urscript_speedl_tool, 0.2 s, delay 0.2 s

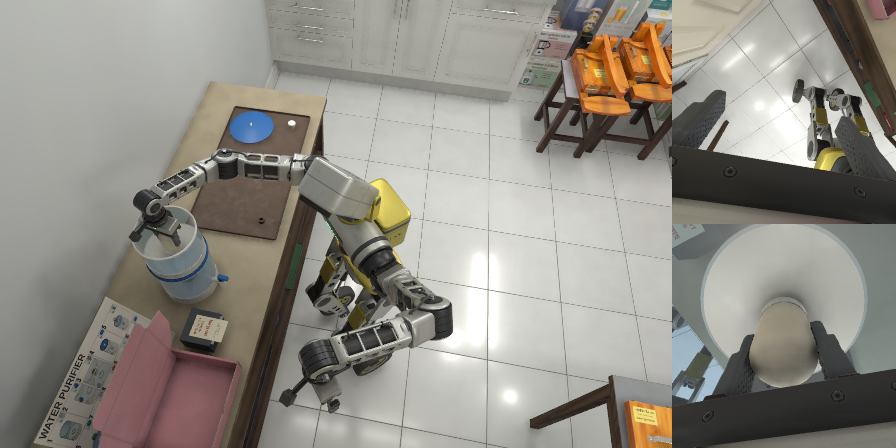R -528 1287 748, 0 100 -1, -94 0 35, 52. L -23 1082 246, 0 100 0, -49 0 87, 110. Base. Camera 1591, 1 85 53, 100 -1 0

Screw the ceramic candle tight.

speedl(in_tool([0.003, -0.003, -0.037, -0.01, 0.02, -0.02]), a=5) # right
rq_move(158) # right
speedl(in_tool([0.000, 0.000, 0.000, 0.00, 0.00, 0.00]), a=5) # left
rq_move(0) # left
set_base([0.000, 0.000, 0.00])
